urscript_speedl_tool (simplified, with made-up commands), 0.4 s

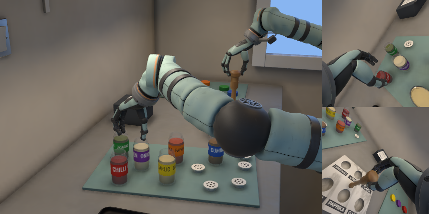R 253 337 1250, 0 100 1, -100 0 0, 30, tips 12 19 104, 20 61 105, 5 61 105. L -76 392 872, 0 100 0, 84 0 -54, 55, tips 12 -5 104, 20 -73 106, 5 -73 105. Base. Camera 530, 0 35 94, 100 1 0

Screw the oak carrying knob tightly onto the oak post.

right: speedl(in_tool([0.000, 0.002, 0.001, 0.02, 0.01, 2.08]), a=5)
right: rq_move(207)
right: set_thumb([0.000, 0.004, -0.002])
right: set_index([-0.002, -0.004, -0.002])
right: set_middle([0.001, -0.007, -0.002])
left: speedl(in_tool([-0.001, -0.001, 0.001, 0.00, 0.00, 0.00]), a=5)
left: rq_move(81)
left: set_thumb([0.000, 0.000, 0.000])
left: set_index([0.000, 0.000, 0.000])
left: set_middle([0.000, 0.000, 0.000])
set_base([0.000, 0.000, 0.000])
